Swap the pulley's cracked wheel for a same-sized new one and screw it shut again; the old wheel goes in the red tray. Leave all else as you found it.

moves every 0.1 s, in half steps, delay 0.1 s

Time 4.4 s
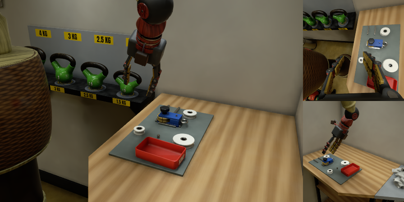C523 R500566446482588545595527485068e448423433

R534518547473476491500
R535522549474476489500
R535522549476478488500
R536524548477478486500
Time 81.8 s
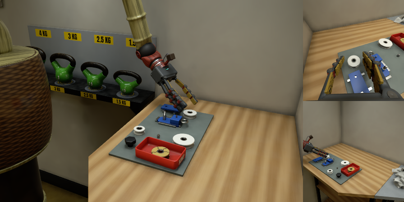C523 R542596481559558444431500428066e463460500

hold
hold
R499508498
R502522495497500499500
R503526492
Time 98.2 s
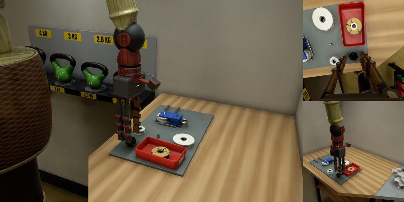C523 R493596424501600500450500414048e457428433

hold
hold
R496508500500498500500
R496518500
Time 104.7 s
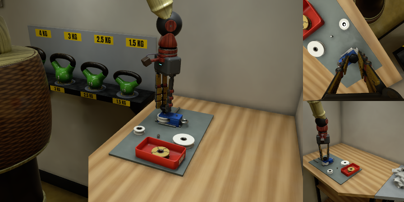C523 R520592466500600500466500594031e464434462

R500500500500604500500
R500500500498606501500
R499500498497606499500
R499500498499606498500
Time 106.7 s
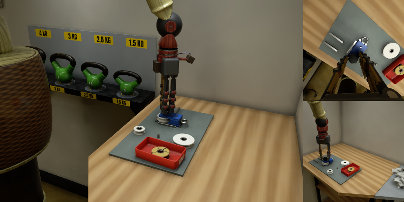C523 R520593466500600500528500404042e463435461

hold
hold
R497496499500454500500
R497496499500408500500
R496496501500392500500
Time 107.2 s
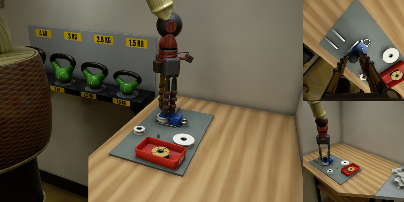C523 R521593466500600500558500419042e463435461

R496498501502390499500
R497496499502390499500
R497496499500390500500
R497496499500390500500
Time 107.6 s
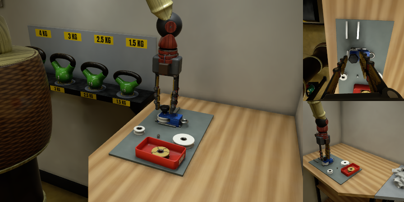C523 R520593466500600500599500488042e463435461

R498496501502390499500
R497496499502390499500
R497496499500390500500
R497496499500390500500
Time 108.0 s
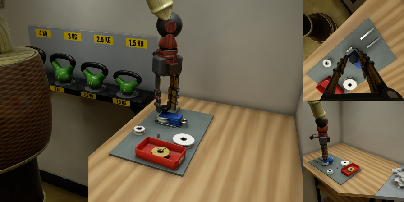C523 R520593466500600500576500565042e463435461

R498496501502390499500
R496496500502390499500
R497496499500390500500
R497496499500390500500
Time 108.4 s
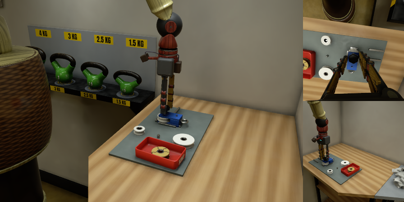C523 R520593466500600500503500600042e463435461

R498496501502390499500
R496496501502390499500
R496496500499390498500
R496498500499390498500
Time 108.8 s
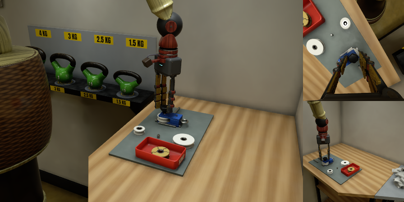C523 R520593466500600500428500570042e462435462

R497498499500390500500
R497496499500390500500
R497496499502390499500
R498496501502390499500
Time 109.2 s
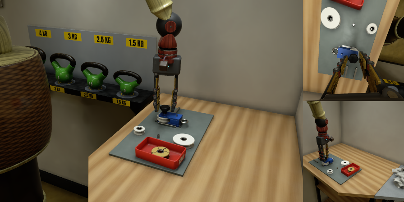C523 R520593466500600500400500494042e462435461

R498496501500390500500
R498496501500390500500
R497496499502390499500
R497496499502390499500
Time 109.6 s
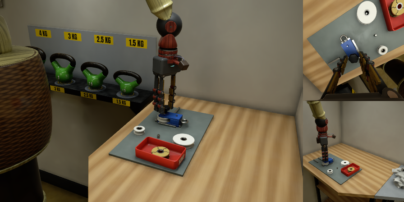C523 R520593466500600500437500422042e462436461

R496496500500396500460
R496496500500432500460
R496496500500472500460
R497496499499492498500
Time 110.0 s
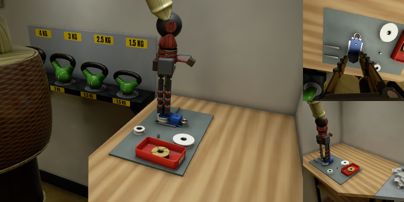C523 R520593466500600500484500401042e462436462

R498496501499506498500
R498496501500546500500
R497496499500588500464
R497498499500608500500
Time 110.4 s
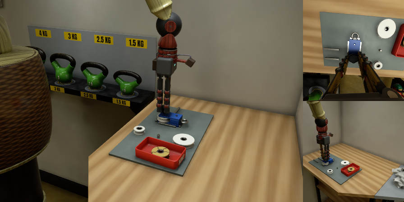C523 R520593466500600500453500412032e462436462

R497498499500612500500
R497496499500612500500
R497496499498610501500
R496496500498610501500
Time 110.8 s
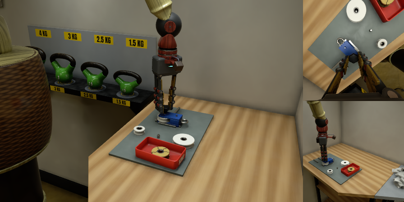C523 R520593466500600500403500476031e462436461

R496498500500612500500
R496498500500612500500
R496498500501612502500
R496496500499610503500
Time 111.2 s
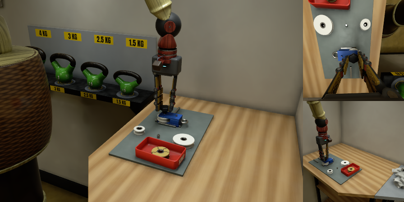C523 R520593466501600500417501556031e462436461

R496496500499610503500
R498498501501612502500
R497496499500612500500
R497496499500612500500
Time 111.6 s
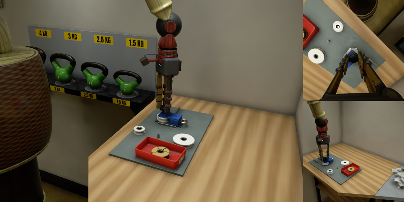C523 R520593466500600500486500599031e462436462

R498496501500612500500
R498496501500610500500
R498498501500610500500
R496498501500612500500
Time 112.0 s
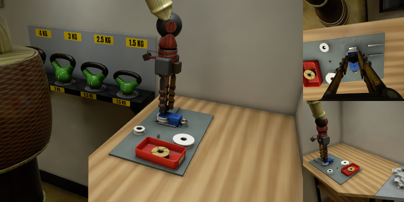C523 R520593466500600500564500577031e462436462

R498498501500612500500
R498498501500612500500
R498498501500610500500
R498498501500610500500
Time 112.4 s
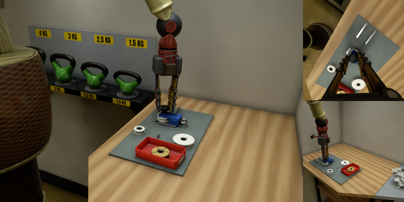C523 R520593466500600500600500504031e462436462

R498498501500612500500
R498498501500612500500
R498498501500612500511
R498498501500612500500
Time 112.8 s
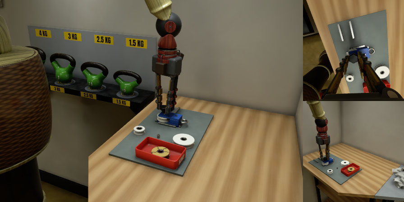C523 R520593466500600500569500428031e461436462

R498498501500602500500
R498496501500564500500
R497496499
R497496499502504499500
